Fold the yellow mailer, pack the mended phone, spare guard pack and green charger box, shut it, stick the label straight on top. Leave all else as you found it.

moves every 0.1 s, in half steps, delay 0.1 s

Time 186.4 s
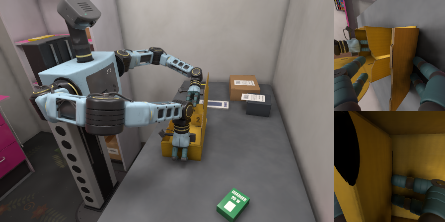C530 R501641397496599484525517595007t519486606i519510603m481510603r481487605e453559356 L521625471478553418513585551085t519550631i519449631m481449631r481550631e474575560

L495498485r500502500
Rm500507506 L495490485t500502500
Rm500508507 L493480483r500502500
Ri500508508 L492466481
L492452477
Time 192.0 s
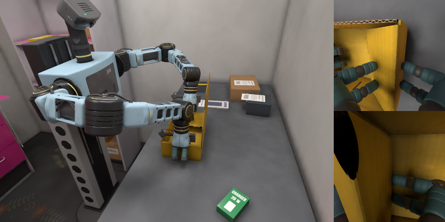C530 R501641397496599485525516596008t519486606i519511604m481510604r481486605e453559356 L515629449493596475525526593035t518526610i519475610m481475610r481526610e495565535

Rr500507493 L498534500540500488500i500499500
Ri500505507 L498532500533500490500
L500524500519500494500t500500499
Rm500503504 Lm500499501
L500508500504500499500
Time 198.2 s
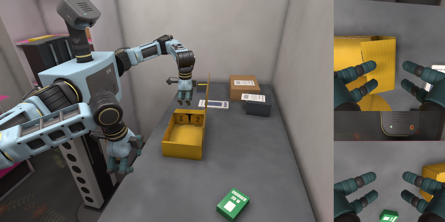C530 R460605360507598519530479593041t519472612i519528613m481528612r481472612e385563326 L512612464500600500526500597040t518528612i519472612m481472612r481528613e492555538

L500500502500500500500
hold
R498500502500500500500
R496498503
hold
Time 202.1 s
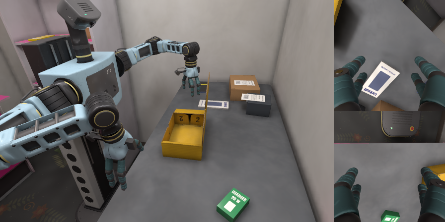C530 R459605360507598520530479593112t519434631i519566631m481566631r481434631e383564327 L525611508500600499458501591090t519554632i519448632m481447633r481552632e471562563

R498500500 L536500634502432502500
L536500632502432500500m500494498
L535500630502432500500
L536500632502436500500
L536500636502440500500
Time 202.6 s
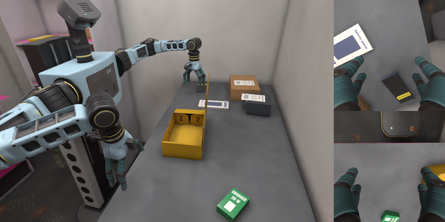C530 R459605360507598520530479593112t519434631i519566631m481566631r481434631e383564327 L532611533500600499423500563094t519555631i519445631m481444631r481555632e464564567

L540498641502442500500
L540498643502444500500
L538500643504444499500
L532500622504452499500
L519500578
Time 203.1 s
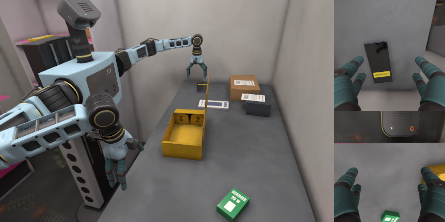C530 R459605360507598520530479593112t519434631i519566631m481566631r481434631e383564327 L541612565499600499403499523095t519556631i519444631m481444631r481556631e465564567

L509500535502486500500
L502498510
hold
hold
hold
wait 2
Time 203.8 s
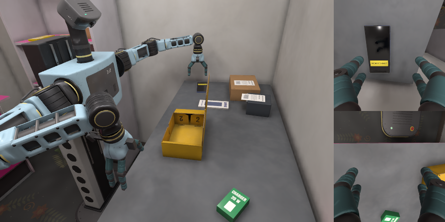C530 R459605360506598520530479593112t519434631i519566631m481566631r481434631e383564327 L542612570499600500401499517095t519556631i519444631m481444631r481556631e466564566

L498498498
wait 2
L498498498
B502500500
B504499500
B507499501
L500498498 B508498501
B509498501
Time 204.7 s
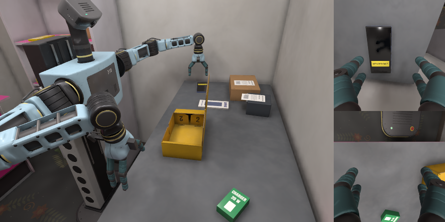C530 R460605359507598520530479593112t519434631i519566631m481566631r481434631e385564326 L543612569499600500401499517095t519556631i519444631m481444631r481556631e468564565

B509498500
B508499500
B507499500
B505499501
hold
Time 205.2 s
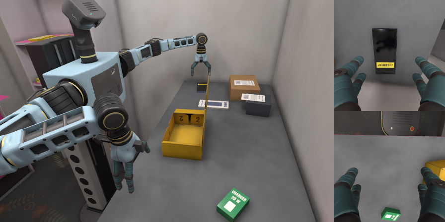C530 R465605357506598520530479593112t519434631i519566631m481566631r481434631e389564323 L548612567499600500401499516095t519556631i519444631m481444631r481556631e472564563

hold
hold
hold
hold
hold
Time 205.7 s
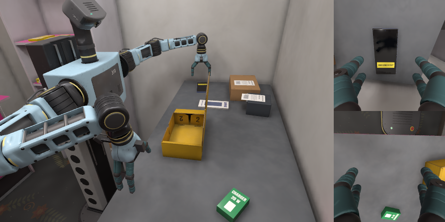C530 R465605357506598520529479593112t519434631i519566631m481566631r481434631e389564323 L547611567499600500401499516095t519556631i519444631m481444631r481556631e472564563

hold
hold
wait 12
L503518495
L509542492
L511572492502500498500
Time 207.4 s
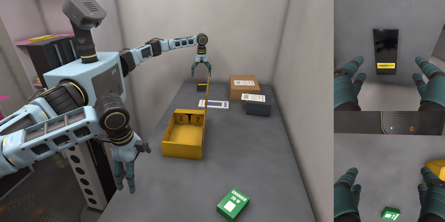C530 R465605357506598520529479593112t519434631i519566631m481566631r481434631e389564323 L548613567499600500401499516095t519556631i519444631m481444631r481556631e472564563

L509586494
L505566495
L500536498
hold
hold
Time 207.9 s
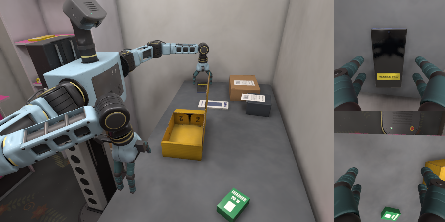C530 R465605357506598520529479593112t519434631i519566631m481566631r481434631e389564323 L550626566500600500401500516095t519556631i519444631m481444631r481556631e473566562

hold
hold
L501520504500498500500
L501542508
L501554508500498500500
L499550504
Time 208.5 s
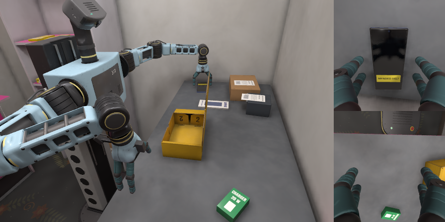C530 R465605357506598520529479593112t519434631i519566631m481566631r481434631e389564323 L550630566500600500401500516095t519556631i519444631m481444631r481556631e474567562

L498534500
hold
hold
L498508500
Lt500501500
